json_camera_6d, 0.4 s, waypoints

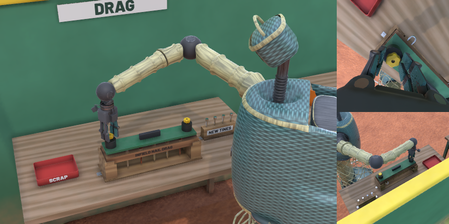R -279 108 2058, 1 86 50, 67 -38 64, 44. Camera 2116, 0 -86 -51
{"arm": {"position": [-0.279, 0.108, 2.058], "rotation": [-0.744, -0.329, 0.581, 0.668, -0.381, 0.639], "gripper": 0.044}}

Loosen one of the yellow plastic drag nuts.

{"arm": {"position": [-0.279, 0.108, 2.058], "rotation": [-0.028, -0.499, 0.866, 1.000, -0.026, 0.017], "gripper": 0.043}}
